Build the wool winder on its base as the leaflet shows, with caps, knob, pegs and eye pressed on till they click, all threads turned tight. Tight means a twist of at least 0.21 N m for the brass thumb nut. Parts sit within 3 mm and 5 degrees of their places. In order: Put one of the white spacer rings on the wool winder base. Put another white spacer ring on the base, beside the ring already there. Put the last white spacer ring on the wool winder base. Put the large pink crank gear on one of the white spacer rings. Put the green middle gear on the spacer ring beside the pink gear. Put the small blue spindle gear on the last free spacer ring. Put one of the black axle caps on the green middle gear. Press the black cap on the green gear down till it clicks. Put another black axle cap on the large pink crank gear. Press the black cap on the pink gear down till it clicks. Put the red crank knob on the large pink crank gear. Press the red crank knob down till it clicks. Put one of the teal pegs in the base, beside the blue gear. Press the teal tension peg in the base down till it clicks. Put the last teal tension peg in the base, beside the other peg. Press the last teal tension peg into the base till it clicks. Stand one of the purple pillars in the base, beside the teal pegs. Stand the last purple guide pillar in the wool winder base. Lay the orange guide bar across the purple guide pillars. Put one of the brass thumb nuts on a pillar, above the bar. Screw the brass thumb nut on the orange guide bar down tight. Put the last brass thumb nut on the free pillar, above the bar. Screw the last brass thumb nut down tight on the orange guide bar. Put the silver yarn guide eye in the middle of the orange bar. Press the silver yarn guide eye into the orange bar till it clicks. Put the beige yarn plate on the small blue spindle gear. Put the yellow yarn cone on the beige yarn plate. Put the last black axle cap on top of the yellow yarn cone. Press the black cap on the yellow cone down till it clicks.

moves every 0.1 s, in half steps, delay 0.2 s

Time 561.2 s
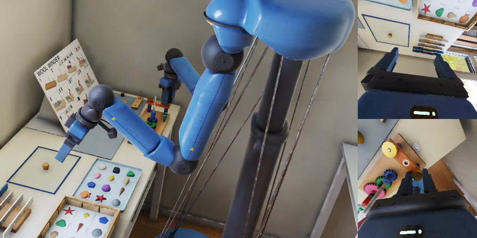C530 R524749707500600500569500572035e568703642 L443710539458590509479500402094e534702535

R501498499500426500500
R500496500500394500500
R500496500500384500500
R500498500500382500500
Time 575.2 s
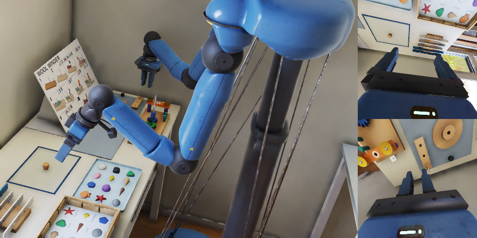C530 R497744735500600500407500536025e546695671 L443710539458590509479500402094e534702535

R493528507501492501500
hold
R501500499
hold
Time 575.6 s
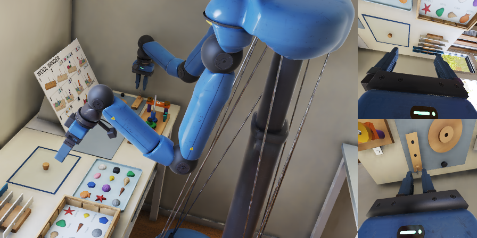C530 R492751740500600500402500521025e541691677 L443710539458591509479500402094e534702535

R501502501
R500514503
R499526501
R500532500
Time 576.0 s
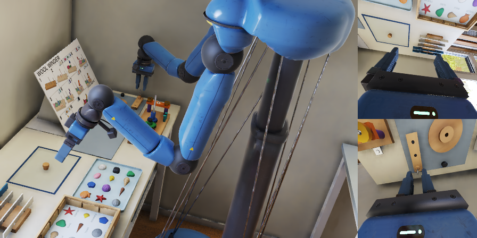C530 R492751740500600500402500521025e541691677 L443710539458590509479500402094e534702535

R500532500
R500532500
R500532500
R500528500
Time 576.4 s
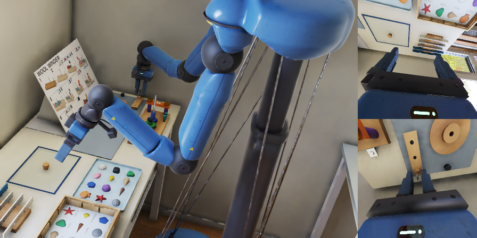C530 R492758740500600500402500522025e541691677 L443710539458590509479500402094e534702535

R500522500
R501512499
R501504499
hold
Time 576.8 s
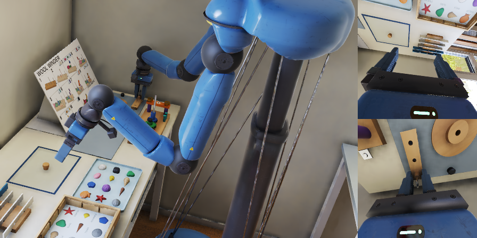C530 R492764740500600500402500522025e540690678 L443710539458590509479500402094e534702535

R500500500500500500475
hold
hold
hold
hold
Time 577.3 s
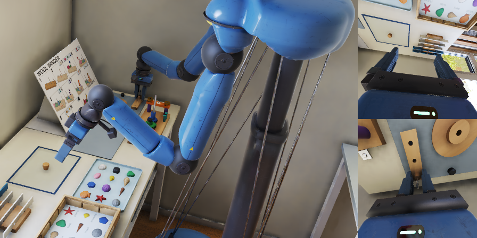C530 R492764740500600500402500522023e540690678 L443710539458590509479500402094e534702535

hold
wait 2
R500474500
R501448499500496500500
R505434491500480500500
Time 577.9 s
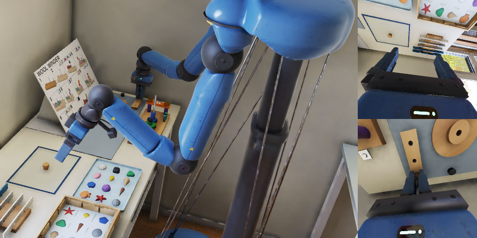C530 R492764740500600500402500522012e540690678 L443710539458590509479500402094e534702535

R513432483499460499500
R522442471499444499500
R527454462500434500500
R532468456500430500500
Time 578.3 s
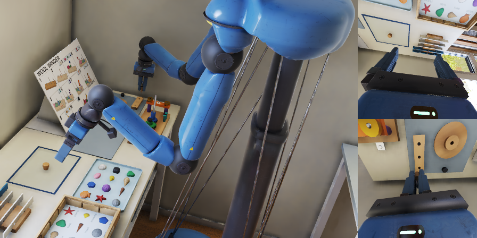C530 R494750738500600500400500501012e542692675 L443710539458590509479500402094e534702535

R532478456499430499500
R532484456499430499500
R532488456500430500500
R534490455501430499500
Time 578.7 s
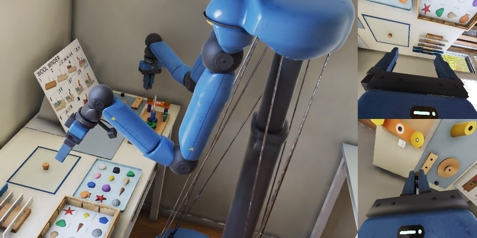C530 R501743728500600500413500450012e548697667 L443710539458590509479500402094e534702535

R536494452500432497500
R539498446499432499500
R540504445500436500500
R532516456500454500500
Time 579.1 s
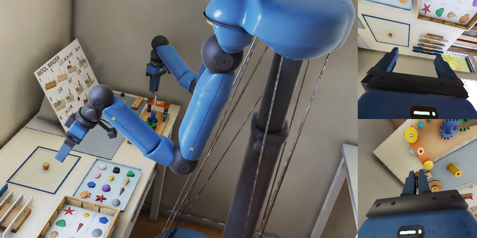C530 R508741718500600500450500413012e555701658 L443710539458590509479500402094e534702535

R520526472499472499500
R509520487499486499500
hold
hold
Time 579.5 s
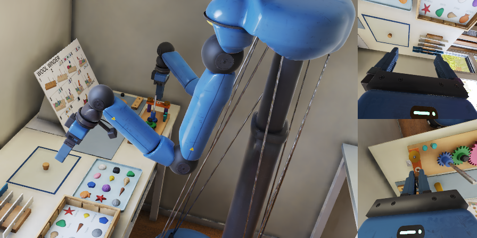C530 R514745710500600500480500402012e563703648 L443710539458590509479500402094e534702535

hold
R500504500
R499510499
R499514499
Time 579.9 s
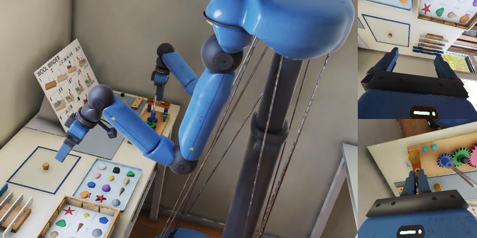C530 R514745710500600500480500402012e563703648 L443710539458590509479500402094e534702535

R500514500
R501516501
R500516500
R500508500501500501500
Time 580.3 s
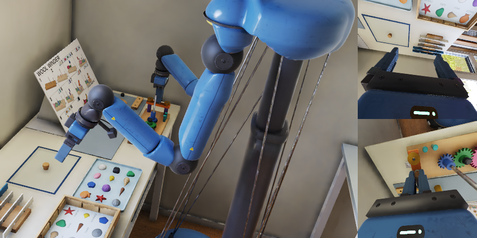C530 R514749710500600500480500402012e563703648 L443710539458590509479500402094e534702535

hold
hold
R500504500500500500510
hold
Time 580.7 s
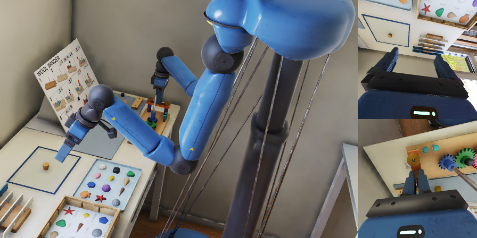C530 R514750710500600500480500402012e563703647 L443710539458590509479500402094e534702535

hold
hold
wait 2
R500490500
R500474500
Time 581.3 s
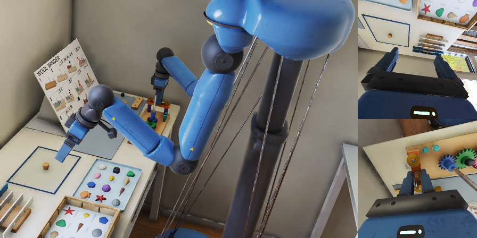C530 R514750709500600500480500402022e563703647 L443710539458590509479500402094e534702535

R500470500
R503480500
R503490500
hold
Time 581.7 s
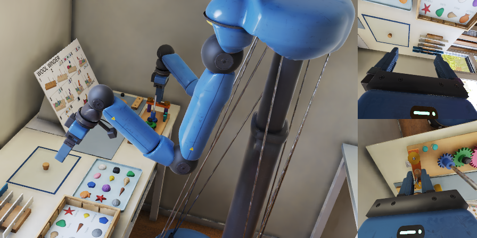C530 R514746710500600501480501402022e563703648 L443710539458590509479500402094e534702535

R500498500
R500498500499500499478
hold
hold
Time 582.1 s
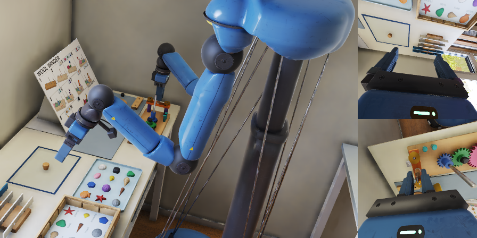C530 R515745710500600500480500402022e563703648 L443710539458590509479500402094e534702535

hold
hold
hold
R500502500
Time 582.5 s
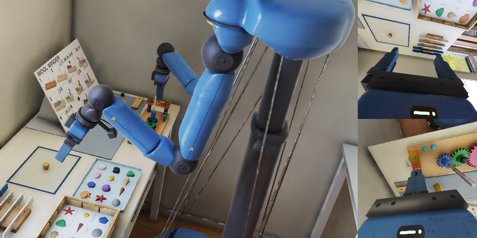C530 R514745710500600500480500402003e563703648 L443710539458590509479500402094e534702535

R500510500
R500520500
R500530500
R500536500
hold
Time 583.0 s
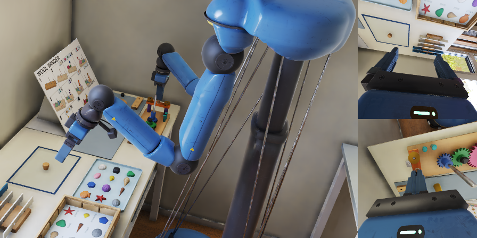C530 R514745709500600500480500402003e563703648 L443710539458590509479500402094e534702535

R501534501
R503534500499500499500
hold
R501530501
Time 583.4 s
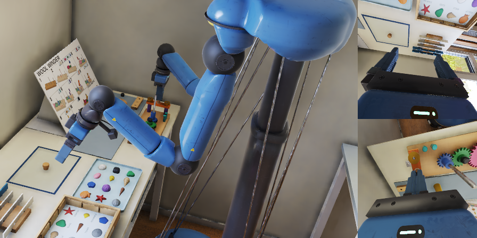C530 R514745709500600501480501402003e563703648 L444710538458590509479500402094e534702535

R501516501
R501502501499500499517
R500500500
R501498499
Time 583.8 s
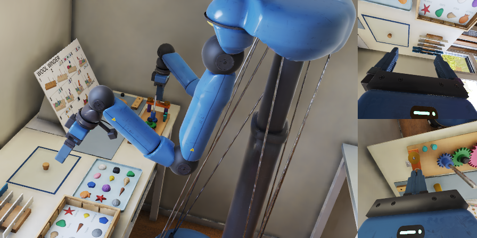C530 R514745709500600500480500402003e563703648 L443711539458590509479500402094e534702535

hold
R497498500
R476492505
R454484512500498500503
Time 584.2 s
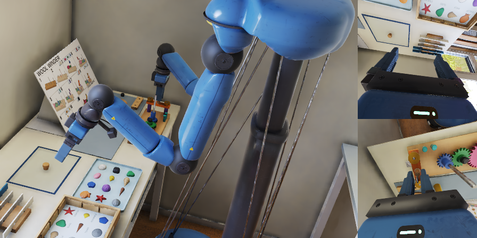C530 R514745709500600500479500402020e563703648 L443710539458590509479500402094e534702535

R441482516500484494500
R438484519498466487508
R440492523499448483500
R444504525501438482508
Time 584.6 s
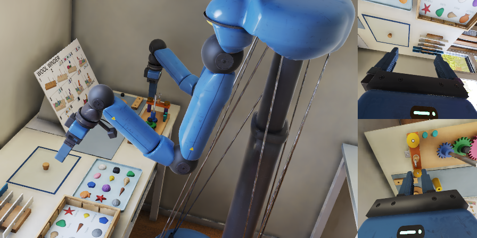C530 R504742712503600500488501401030e557702653 L443710539458590509479500402094e534702535

R449512523505434480500
R454512523508432480504
R457512523509432481500
R457514523511434483500
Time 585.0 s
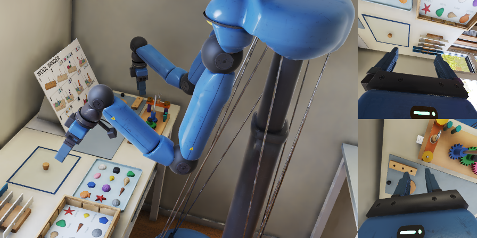C530 R492743717517598507535500406043e544697662 L443710539458590509479500402094e534702535

R456516524515434484500
R454518526516432485500
R451520526518432489500
R450524525519434491500
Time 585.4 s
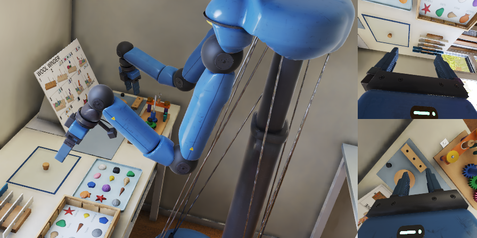C530 R482747723522594526577500436043e536694663 L443710539458590509479500402094e534702535

R447532525520434494500
R447540525520440496500
R462544517514458499500
R479540508507476501500
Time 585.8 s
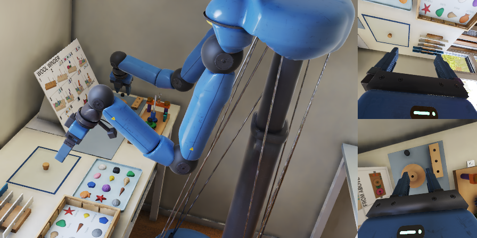C530 R471753728510588547598499481043e534694661 L443710539458590509479500402094e534702535

R493524505503490503500
R500508500501498501500
hold
hold
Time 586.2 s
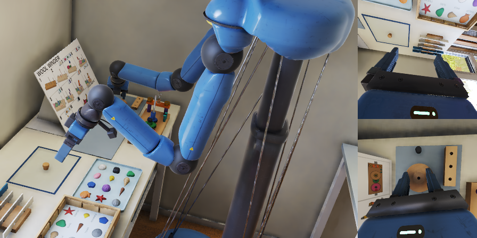C530 R467760730502585553600500497043e534694661 L443710539458590509479500402094e534702535

hold
hold
R501510501
R501520501
R500520500
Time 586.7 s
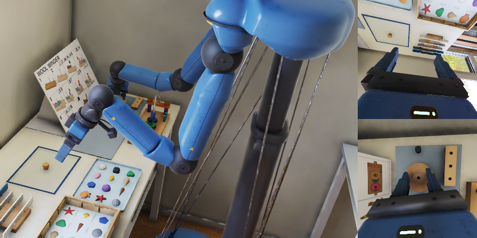C530 R467760730502585553600500497043e534694660 L443710539458590509479500402094e534702535

R500516500
hold
hold
hold
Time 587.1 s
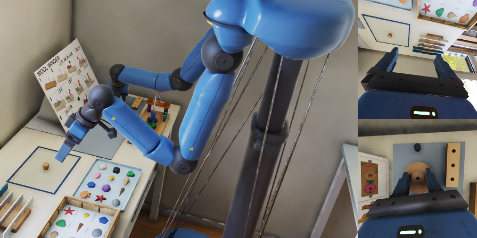C530 R467764730502585553600500496043e533694661 L443710539458590509479500402094e534702535

R500500500500500500460
R500500500500500500460
R500500500500500500460
hold
R500500500500500500461
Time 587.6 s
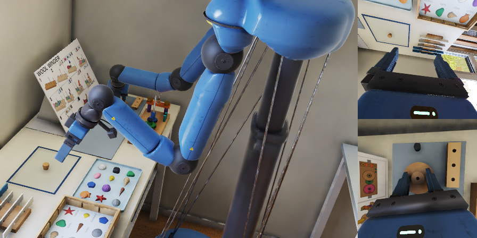C530 R467764730502585553600500496043e533694661 L443710539458590509479500402094e534702535

hold
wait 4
R507472493
R516444485
R533432470
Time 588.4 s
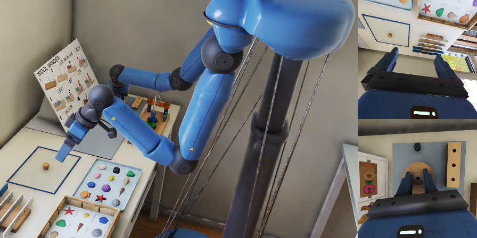C530 R467764730502585553600500496030e533694661 L443710539458590509479500402094e534702535

R547428459
R555428450
R556430448
R557434447
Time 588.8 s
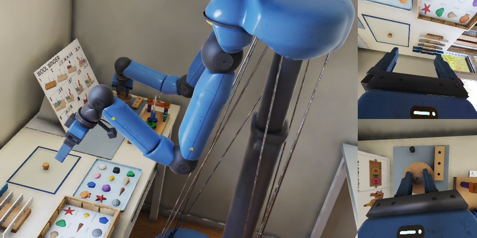C530 R473751724501585553600500497030e543698655 L443710539458591509479500402094e534702535

R557436447
R559436445
R560438444
R563440444
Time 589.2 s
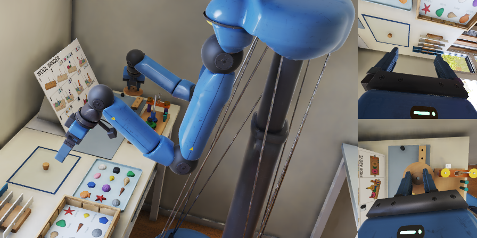C530 R486736713501585553600500497030e555702647 L443710539458590509479500402094e534702535

R564444442
R564454440
R566468441
R549502456
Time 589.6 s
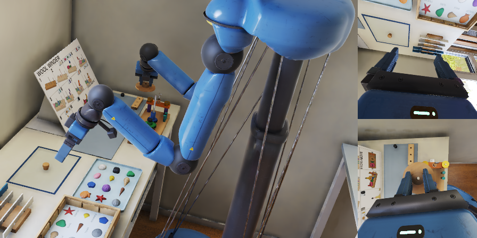C530 R499722700501585553600500497030e567703642 L443710539458590509479500402094e534702535

R529530475
R512528490
hold
hold
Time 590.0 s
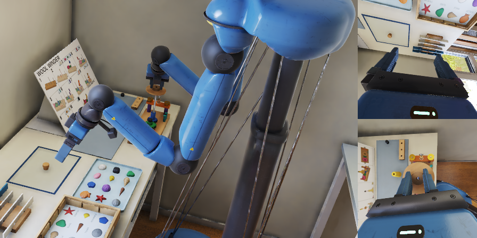C530 R510722690502585553600500496030e579703638 L443710539458590509479500402094e534702535

hold
R500504500
R501510499
R501514499
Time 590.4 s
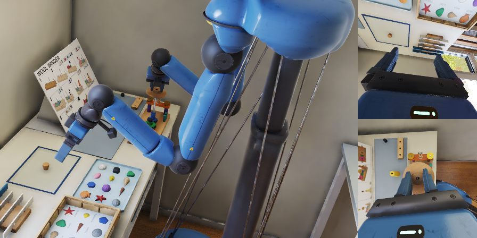C530 R510723690502585553600500496030e580702637 L443710539458590509479500402094e534702535

R500514500
R500516500
R500522500
R500536500
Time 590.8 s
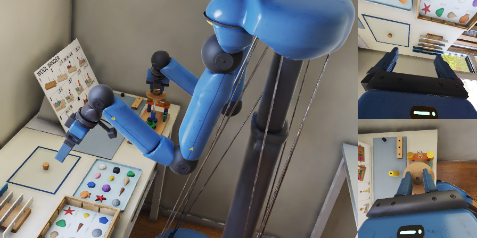C530 R510726690502585553600500496030e581702637 L443710539458590509479500402094e534702535

R500548500
R500552500
R500554500
R500550500
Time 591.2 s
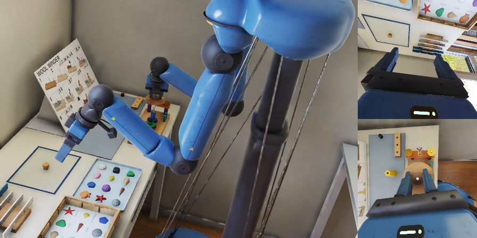C530 R510735690502585553600500496030e584702636 L443710539458590509479500402094e534702535

R500544500
R500532500
R500520500
R500508500
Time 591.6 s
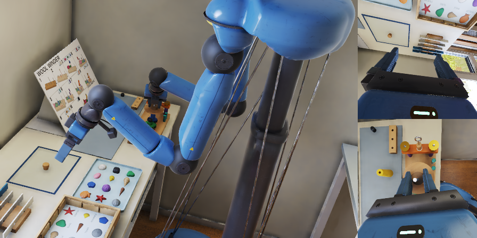C530 R510745690502585553600500496030e585702636 L443710539458590509479500402094e534702535

R500502500
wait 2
R500500500500500500510
R500500500500500500509
hold
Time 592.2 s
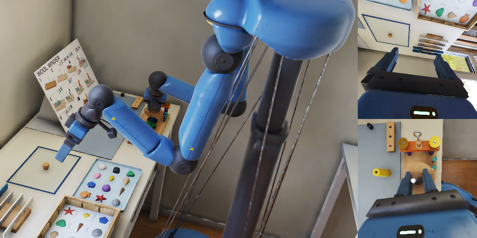C530 R510747690502585553600500496030e585702636 L443710539458590509479500402094e534702535

hold
hold
hold
R500484500
R501458501
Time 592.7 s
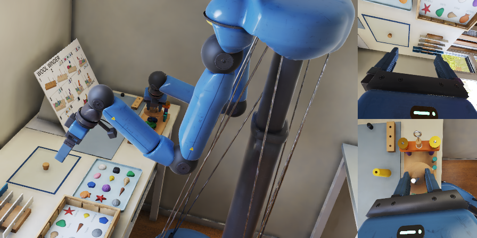C530 R510748690502585553600500496039e585702636 L443710539458590509479500402094e534702535

R499442521
R495440555
R486452583
R474470596
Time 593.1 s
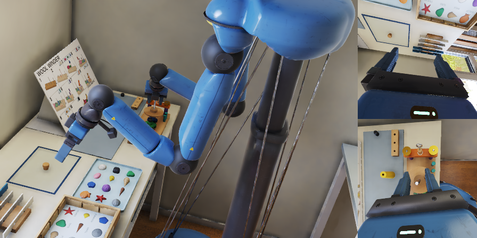C530 R510738694502585553600500497039e584702636 L443710539458590509479500402094e534702535

R454488585
R429504559
R414518522
R412528481
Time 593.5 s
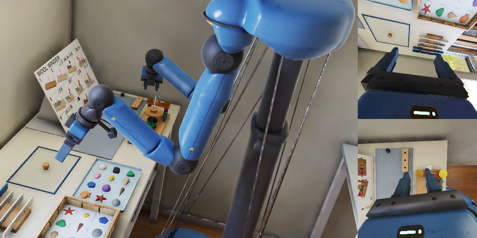C530 R502733712502585553600500496039e569703640 L443710539458590509479500402094e534702535

R419538449
R430546435
R448552444
R472556466
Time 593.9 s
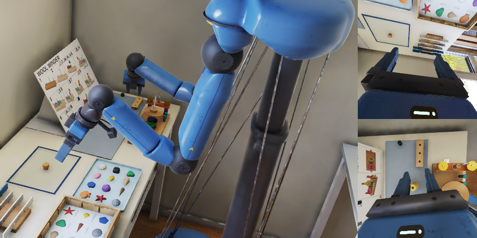C530 R483740707503585553600499496039e556702646 L443710539458590509479500402094e534702535

R490544485
hold
R500502500
hold
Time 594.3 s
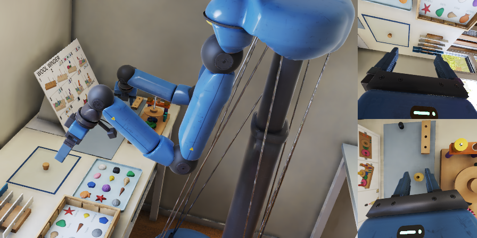C530 R478750700502585553600499496039e553702646 L443710539458590509479500402094e534702535

hold
R500516500
R500530500
R501532499
R501526499
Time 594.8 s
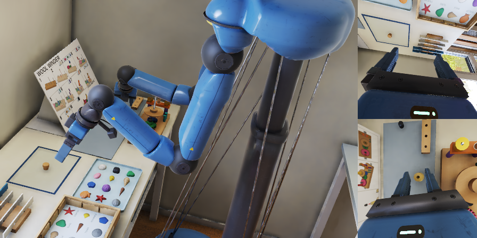C530 R478752700502585553600500496039e553702646 L443710539458590509479500402094e534702535

R500514500
hold
hold
R501500499500500500461
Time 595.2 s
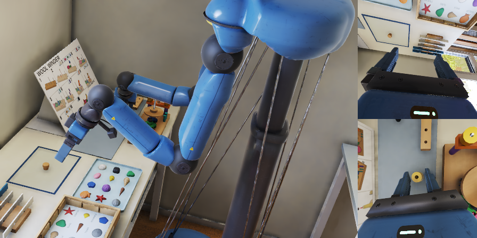C530 R478757700502585553600500496039e553702646 L443710539458590509479500402094e534702535

hold
hold
hold
hold
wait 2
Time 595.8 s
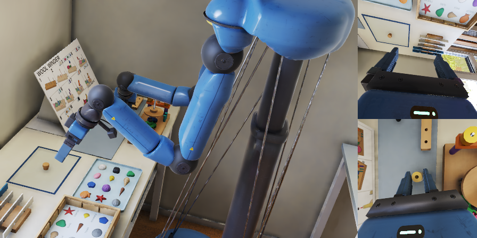C530 R478757700502585553600500496027e553702646 L443710539458590509479500402094e534702535

hold
R504474498
R511448497500498500500
R524430492500496500500
R539422487500494500500
